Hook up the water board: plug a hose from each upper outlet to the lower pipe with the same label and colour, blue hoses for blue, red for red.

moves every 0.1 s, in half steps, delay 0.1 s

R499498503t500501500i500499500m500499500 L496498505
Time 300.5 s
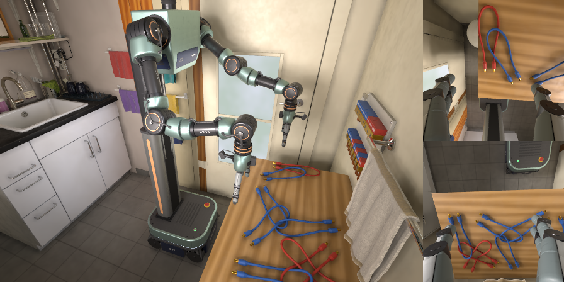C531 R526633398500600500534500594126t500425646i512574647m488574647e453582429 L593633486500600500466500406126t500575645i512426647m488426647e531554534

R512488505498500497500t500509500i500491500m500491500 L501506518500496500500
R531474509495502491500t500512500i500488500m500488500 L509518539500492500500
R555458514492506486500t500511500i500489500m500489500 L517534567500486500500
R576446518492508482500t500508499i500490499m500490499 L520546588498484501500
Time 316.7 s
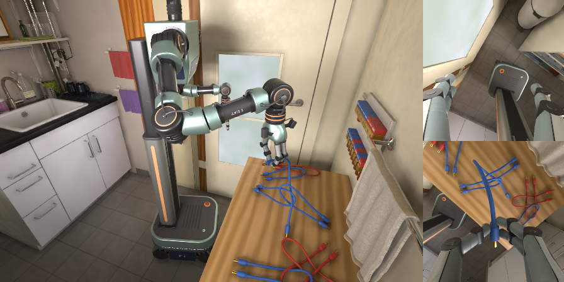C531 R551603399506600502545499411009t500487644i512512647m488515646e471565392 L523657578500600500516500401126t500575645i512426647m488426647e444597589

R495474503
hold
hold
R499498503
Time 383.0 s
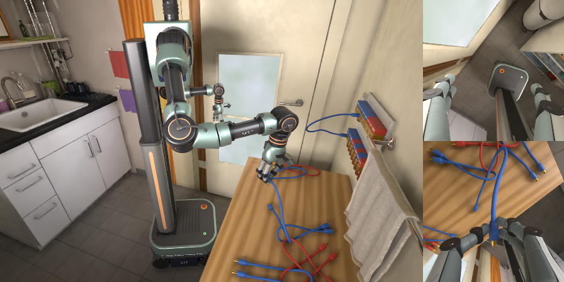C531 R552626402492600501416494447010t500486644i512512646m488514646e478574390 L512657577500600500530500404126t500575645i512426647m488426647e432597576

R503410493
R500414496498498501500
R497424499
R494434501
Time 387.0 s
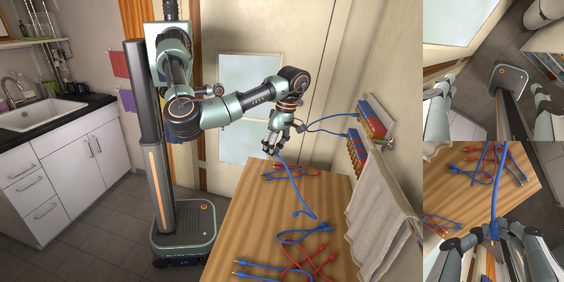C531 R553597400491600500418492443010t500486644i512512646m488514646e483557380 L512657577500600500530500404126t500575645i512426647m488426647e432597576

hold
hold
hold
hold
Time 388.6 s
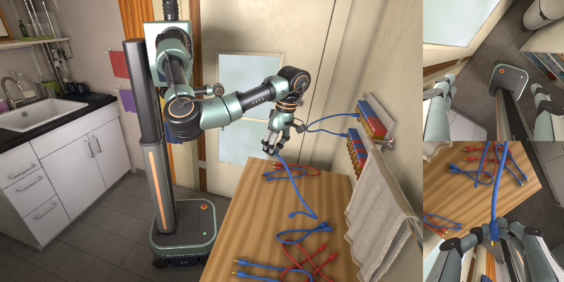C531 R553597400491600500418492443010t500486644i512512646m488514646e483557380 L512657577500600500530500404126t500575645i512426647m488426647e432597576

hold
hold
hold
hold
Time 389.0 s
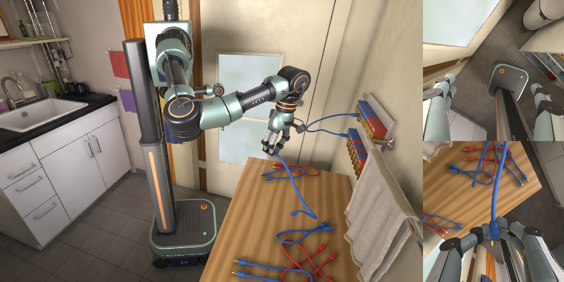C531 R553597400491600500418492443010t500486644i512512646m488514646e483557380 L512657577500600500530500404126t500575645i512426647m488426647e432597576

hold
hold
hold
hold
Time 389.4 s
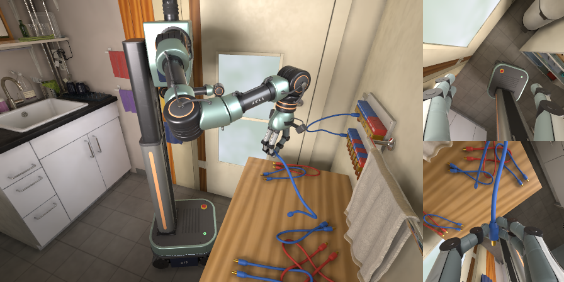C531 R553597400491600500418492443010t500486644i512512646m488514646e483557380 L512657577500600500530500404126t500575645i512426647m488426647e432597576

hold
hold
hold
hold
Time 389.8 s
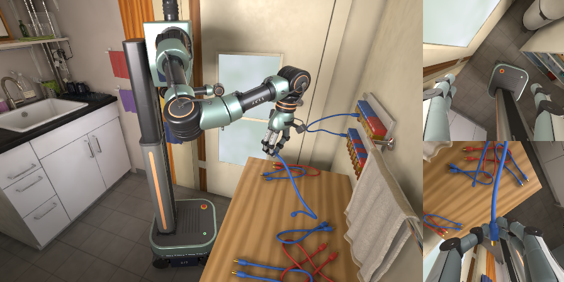C531 R553597400491600500418492443010t500486644i512512646m488514646e483557380 L512657577500600500530500404126t500575645i512426647m488426647e432597576

hold
hold
hold
hold
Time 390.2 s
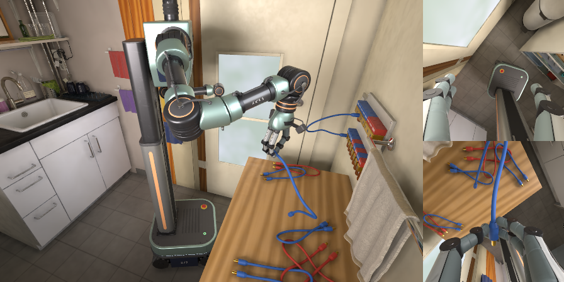C531 R553597400491600500418492443010t500486644i512512646m488514646e483557380 L512657577500600500530500404126t500575645i512426647m488426647e432597576

hold
hold
hold
hold
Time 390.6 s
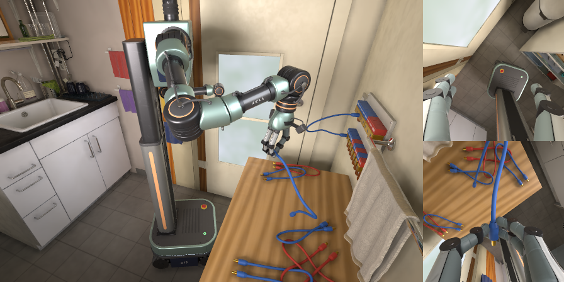C531 R553597400491600500418492443010t500486644i512512646m488514646e483557380 L512657577500600500530500404126t500575645i512426647m488426647e432597576

hold
hold
hold
hold
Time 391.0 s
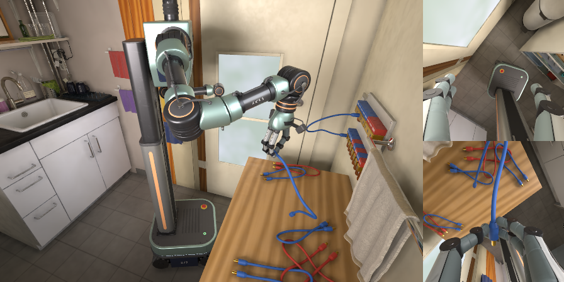C531 R553597400491600500418492443010t500486644i512512646m488514646e483557380 L512657577500600500530500404126t500575645i512426647m488426647e432597576

hold
R504498495501482497500
R513500490502464496500
R517500485503452493500
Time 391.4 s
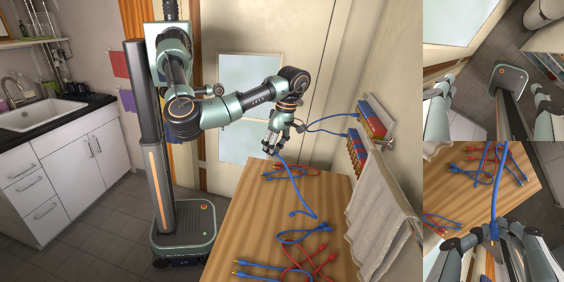C531 R553597399491600500420493440010t500486644i512512646m488514646e483557380 L512657577500600500530500404126t500575645i512426647m488426647e432597576

R521500485503446493500
R520498483502446492500
R519498484502446492500
R516498484500450493500
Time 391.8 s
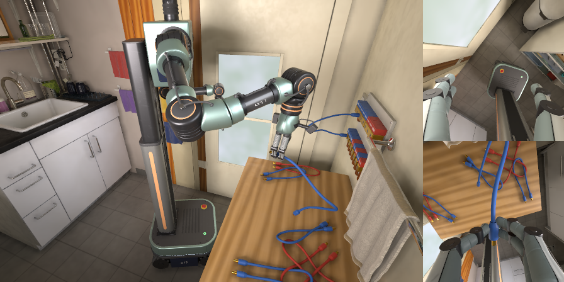C531 R558598396496600500447498415010t500486644i512512646m488514646e485558381 L512657577500600500530500404126t500575645i512426647m488426647e432597576

R513498487501458495500
R511498491500468496500
R509496495500476496500
R503496498499486498500
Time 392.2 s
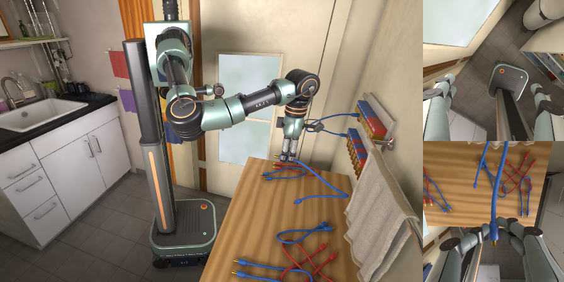C531 R561598392500600500477500403010t500486644i512512646m488514646e485558381 L512657576500600500530500404126t500575645i512426647m488426647e432597576

hold
hold
hold
hold
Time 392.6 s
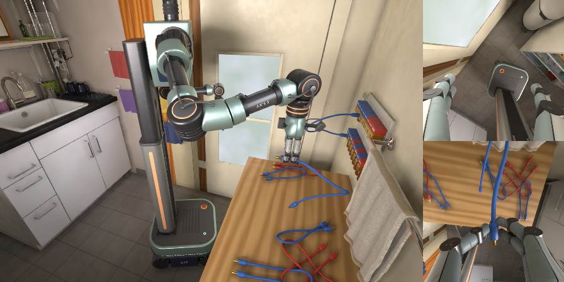C531 R562598392500600500481500402010t500486644i512512646m488514646e486558381 L512657577500600500530500404126t500575645i512426647m488426647e432597576

hold
hold
hold
hold
